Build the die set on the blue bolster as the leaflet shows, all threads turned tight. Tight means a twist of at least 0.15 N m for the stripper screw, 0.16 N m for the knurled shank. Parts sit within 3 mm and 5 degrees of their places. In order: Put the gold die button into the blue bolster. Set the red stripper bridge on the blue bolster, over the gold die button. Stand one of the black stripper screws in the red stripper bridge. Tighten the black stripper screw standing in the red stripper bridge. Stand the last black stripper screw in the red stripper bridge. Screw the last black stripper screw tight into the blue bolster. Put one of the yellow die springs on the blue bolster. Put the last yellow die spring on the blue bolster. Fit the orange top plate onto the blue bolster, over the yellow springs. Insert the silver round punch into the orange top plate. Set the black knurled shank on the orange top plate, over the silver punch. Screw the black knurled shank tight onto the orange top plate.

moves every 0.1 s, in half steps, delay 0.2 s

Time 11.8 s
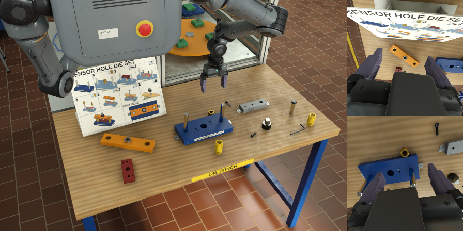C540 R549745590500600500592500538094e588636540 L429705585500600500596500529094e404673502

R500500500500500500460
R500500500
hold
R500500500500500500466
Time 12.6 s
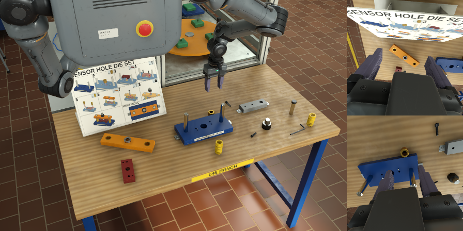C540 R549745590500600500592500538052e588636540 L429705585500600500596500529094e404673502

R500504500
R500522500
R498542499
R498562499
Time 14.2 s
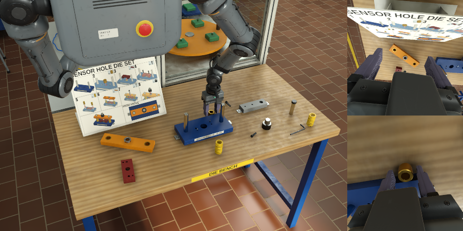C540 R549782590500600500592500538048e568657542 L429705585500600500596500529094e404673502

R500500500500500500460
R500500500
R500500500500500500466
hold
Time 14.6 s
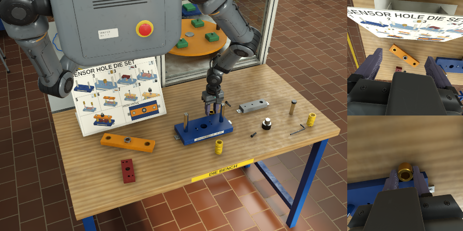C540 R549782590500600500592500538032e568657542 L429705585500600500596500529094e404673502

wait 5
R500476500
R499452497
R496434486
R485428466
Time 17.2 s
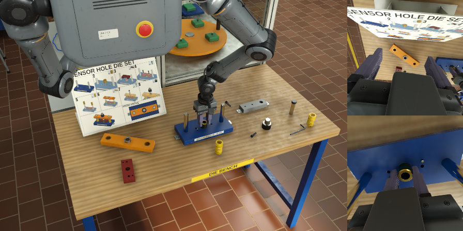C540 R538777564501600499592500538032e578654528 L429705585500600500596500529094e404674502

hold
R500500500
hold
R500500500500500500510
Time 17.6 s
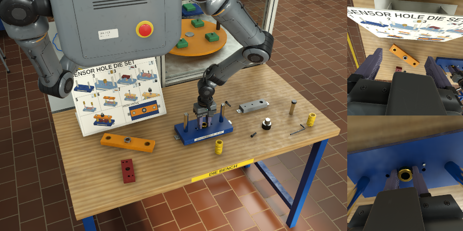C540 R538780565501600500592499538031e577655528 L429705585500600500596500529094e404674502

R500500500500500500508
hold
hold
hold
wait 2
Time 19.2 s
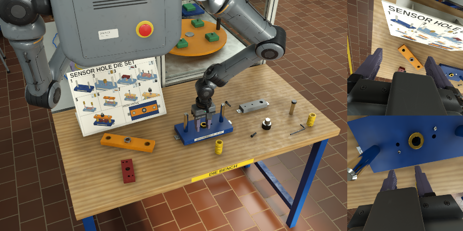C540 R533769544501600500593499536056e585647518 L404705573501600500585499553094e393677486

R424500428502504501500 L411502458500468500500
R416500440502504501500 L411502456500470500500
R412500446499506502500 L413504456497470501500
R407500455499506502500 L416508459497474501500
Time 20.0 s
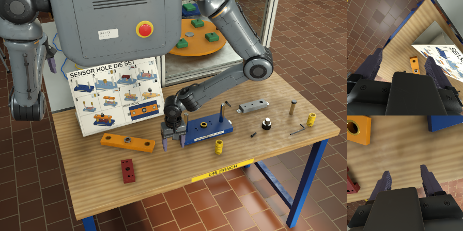C540 R497769517500600500596500528064e569662508 L367707554501600500556499583094e390676472

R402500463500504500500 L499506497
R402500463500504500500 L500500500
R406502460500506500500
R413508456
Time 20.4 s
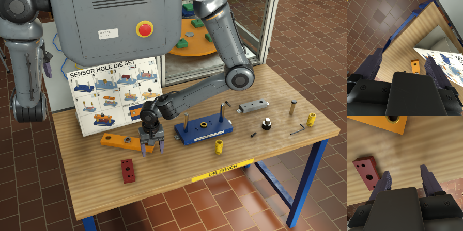C540 R475769509500600500597500524064e552671507 L365711554500600500555500583094e390676471

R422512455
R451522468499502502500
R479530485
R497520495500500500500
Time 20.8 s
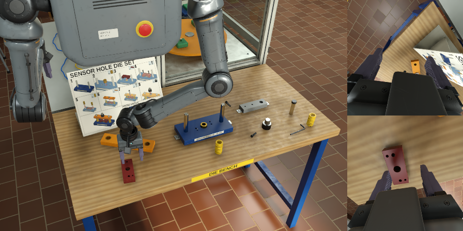C540 R457771500500600500598500522064e536676505 L365711554500600500555500583094e390676471

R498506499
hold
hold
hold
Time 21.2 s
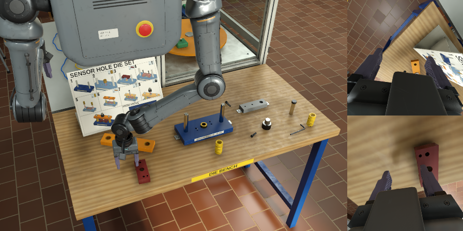C540 R456775499500600500598500521064e534676504 L365711554500600500555500583094e390676471

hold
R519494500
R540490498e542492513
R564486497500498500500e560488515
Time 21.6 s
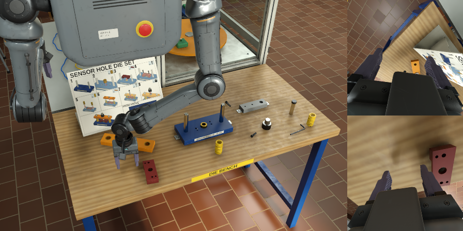C540 R456775499500600500598500521064e536676504 L365711554500600500555500583094e390676471

R574482498
R579486495500498500500
R575496496
R547514498
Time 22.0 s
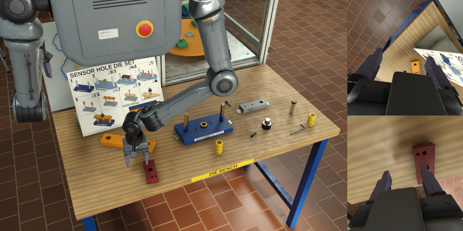C540 R470771498500600500597500522064e551672506 L365711554500600500555500583094e390676471

R517528499
R500520500
R500506500
hold
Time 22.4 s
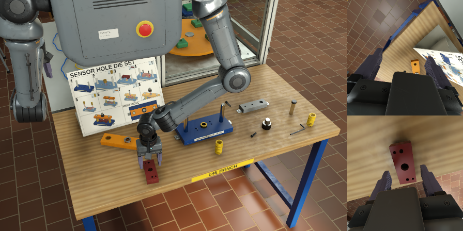C540 R479775497500600500597500523064e554670506 L365711554500600500555500583094e390676471

hold
R497518501500498500500
R497536501
R497538501
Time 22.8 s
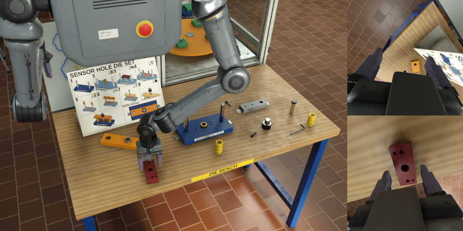C540 R479775497500600500597500523064e553671506 L365711554500600500555500583094e390676471

R500532500
R500520500
hold
hold
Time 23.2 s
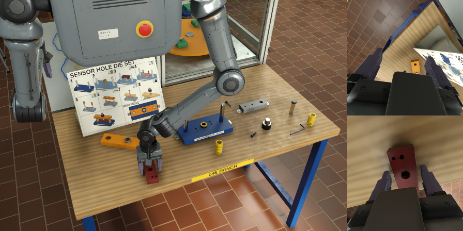C540 R479783498500600500597500524064e549672504 L365711554500600500555500583094e390676471

R500500500500500500460
R501500498500500500460
R501500498500500500460
hold
hold
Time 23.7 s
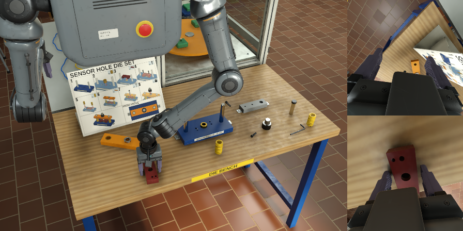C540 R479784498500600500597500524064e549672504 L365711554500600500555500583094e390676471

R500500500500500500460
R500498500500500500490
R500498500500500500490
R500498500500500500490
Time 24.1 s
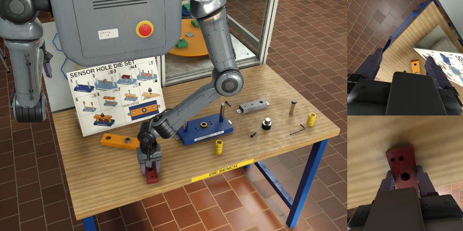C540 R479784498500600500597500524048e549672504 L365711554500600500555500583094e390676471

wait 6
R497498501
hold
hold
R501474503500498500500e515494513
R505452506500496500500
R519440519500486500500
R535434530500474500500
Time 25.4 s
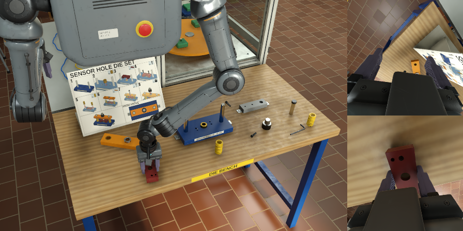C540 R479779498500600500597500525048e552671506 L365711554500600500555500583094e390676471

R545444537500468500500
R549462538500466500500
R552474535500466500500
R556480534500466500500
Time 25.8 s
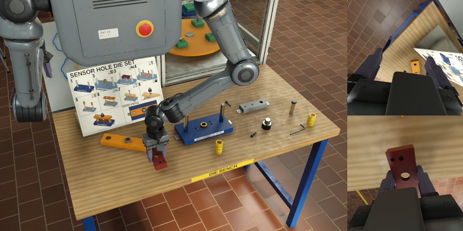C540 R487768504500600500590500543048e562666512 L365711554500600500555500583094e391676471

R559484531500464500500
R560486529500464500500e539466542
R560488529501466498500
R561490532500466500500
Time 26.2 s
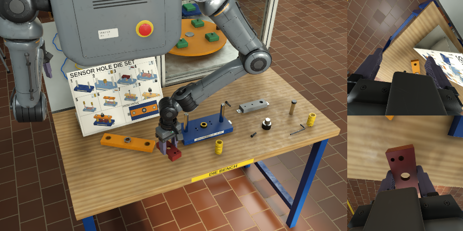C540 R501764512500600500573500569048e575657521 L365711554500600500555500583094e390676471

R562492530500466500500
R562492530500466500500
R559490533500466500500
R560490535501466498500
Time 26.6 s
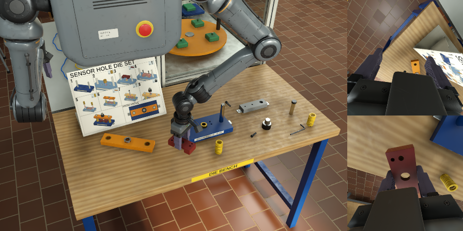C540 R515763519500600500552500586048e583648528 L365711554500600500555500583094e390676471

R558492537501466498500
R553492539500466500500
R550490547500464500500
R547490552500464500500
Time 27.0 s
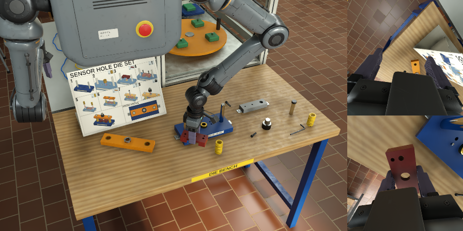C540 R527762527500600500527500596048e588640533 L365711554500600500555500583094e390676471

R539492556500466500500
R534494559500466500500
R525496562500466500500
R519498567501466498500
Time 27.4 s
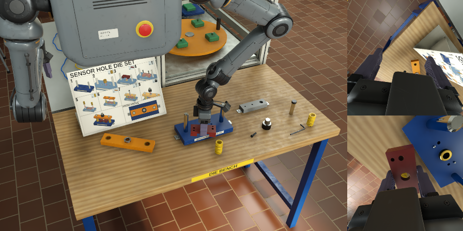C540 R535761538500600500503500600048e590635537 L365711554500600500555500583094e390676471

R510500568501466498500
R503504570500466500500e485504529
R498516575500470500500e476514530
R494526574502476501500e469526526
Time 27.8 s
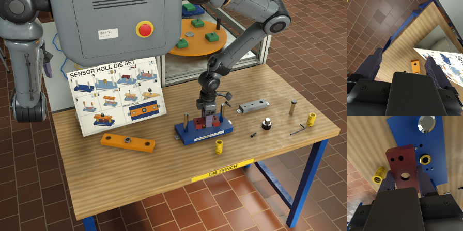C540 R539762554500600500473500596048e588634544 L365711554500600500555500583094e390676471

R493532548502486501500
R498532518
R499520502
hold
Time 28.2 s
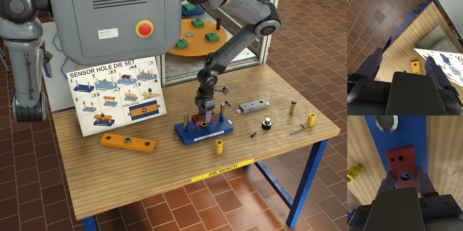C540 R538770565500600500462500592048e582639547 L365711554500600500555500583094e390676471

hold
hold
R502496501
hold
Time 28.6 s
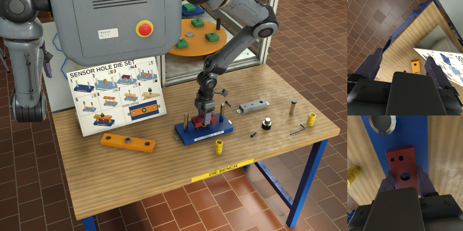C540 R538771565500600500462500593048e582640547 L365711554500600500555500583094e390676471

hold
R502498501
hold
R502496501
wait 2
R499504502498498499500
R499514502
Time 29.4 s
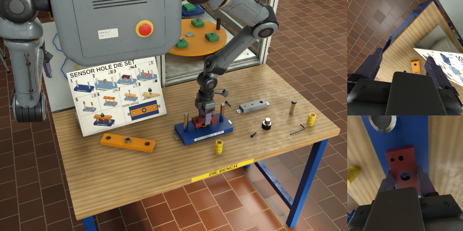C540 R538771565500600500462500593048e582640547 L365711554500600500555500583094e390676471

R497514501
R501512498
R501512498
R502512501
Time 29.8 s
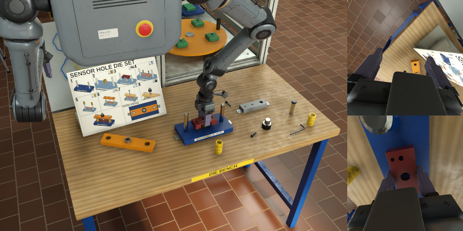C540 R538774565500600500461501592048e579643547 L365711554500600500555500583094e390676471

R499510502
hold
hold
R501500503500500500510
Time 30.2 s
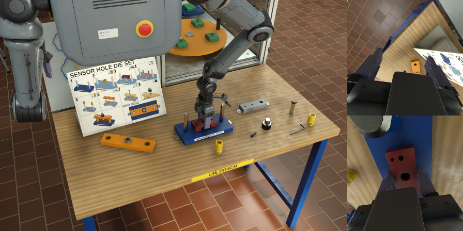C540 R538777565500600499461501592048e578645547 L365711554500600500555500583094e390676471

R501500503500500500507
hold
hold
hold
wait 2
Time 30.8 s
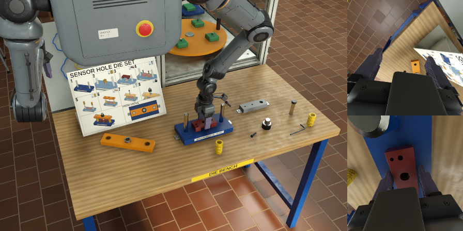C540 R538777565500600500462500592055e578645547 L365711554500600500555500583094e390676471

hold
hold
hold
R499500497
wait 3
R500476500
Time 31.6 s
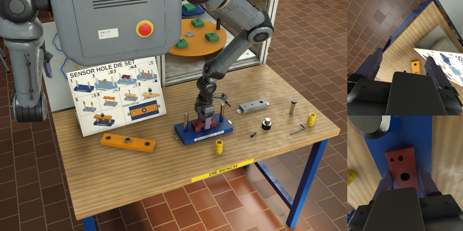C540 R538777565500600500461500592055e578645547 L365711554500600500555500583094e390676471

R503450499
R520430498501496498500
R537418495502492494474
R559420491505486489500
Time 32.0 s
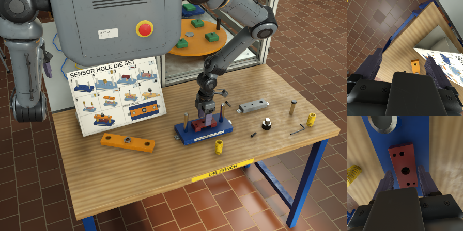C540 R539767564501600500460501592055e584638547 L365711554500600500555500583094e391676471

R573428487508482488500
R583434484509480486500
R588436485509480486500
R588440485509480486500
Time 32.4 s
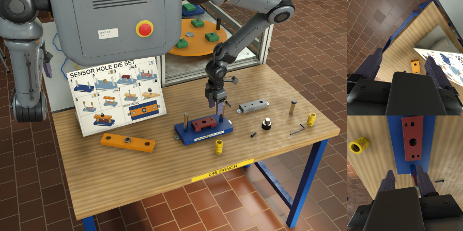C540 R555751562510599506449500586034e594620544 L365711554500600500555500583094e391676471

R588442485509480486500
R590444486510480486500
R590444486512480487500
R588448485510482488500
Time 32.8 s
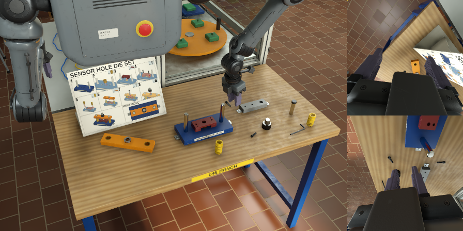C540 R575737559519597515436500577029e601602540 L365711554500600500555500583094e391676471

R581454488509484490500
R566468491508488494500
R547484491503494497500
R522496496
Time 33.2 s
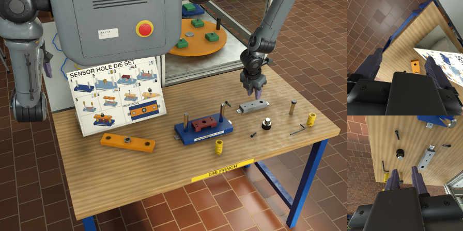C540 R592727556523594524428500569029e602588537 L365711554500600500555500583094e391676471

hold
hold
R500500500
hold
R500506500e501506496 L500506500e496506499
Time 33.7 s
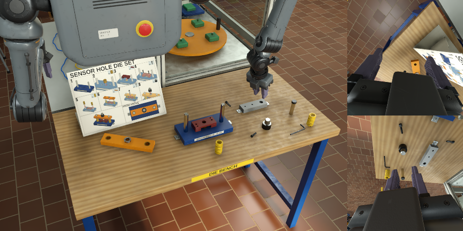C540 R595727555524594525427500568029e602587537 L365711554500600500555500583094e390676471

R500516500e501518496 L500516500e496518499
R500528500e501528498 L500528500e498530499
R501538498e500538500 L500538500e499538497
R501546498e500546500 L500546500e501540498
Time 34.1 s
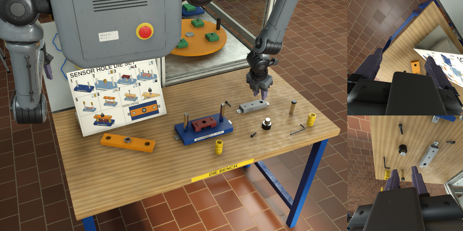C540 R595730555524594525427500568029e602590537 L365714554500600500555500583094e390680471

R500552500e500552500 L500550500e505540497
R500546500e500546500 L500546500e504540499
R500538500e500540500 L500540500e501540498
R499538502e500538500 L500540500e501540498
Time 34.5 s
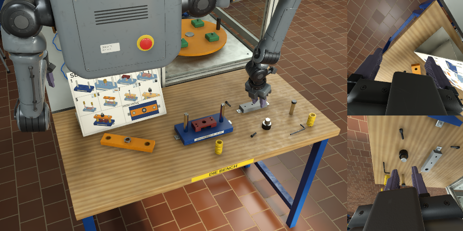C540 R595741555524594525427500569029e602601537 L365725554500600500555500583094e391689471

R499538502e500538500 L500536500e499540497
R500538500e500538500 L500538500e499540497
R500540500e500540500 L500540500e501540498
R500540500e500542500 L500542500e501540498
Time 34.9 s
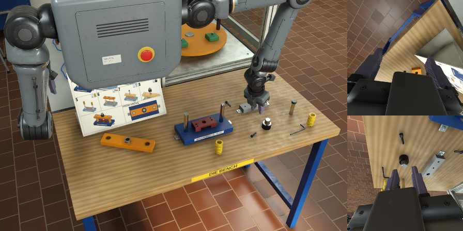C540 R595750555524594525427500569029e602610537 L365734554500600500555500583094e391698471

R500538500e500538500 L500538500e500540500
R500540500e500540500 L500540500e501540498
R500540500e500540500 L500540500e501540498
R500540500e500540500 L500540500e501540498
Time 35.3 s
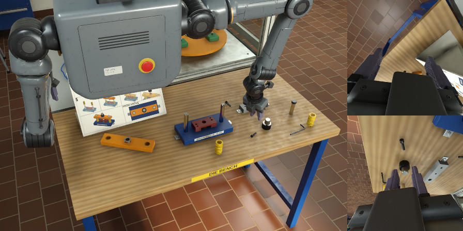C540 R595759555524594525427500569029e602619537 L365743554500600500555500583094e391707471

R500538500e500538500 L500538500e498540499
R500538500e500538500 L500536500e498540499
R500538500e500538500 L500536500e498540499
R500532500e500532500 L500534500e498540499
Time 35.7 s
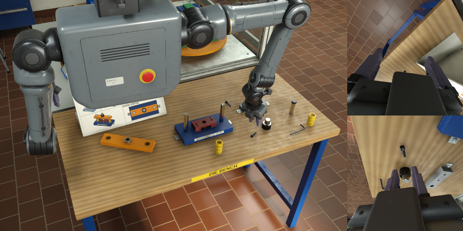C540 R595768555524594525427500569029e602628537 L365752554500600500555500583094e391716471

R500522500e501524498 L500524500e496536501
R501512498 L500512500e496520501
Le498504499
hold
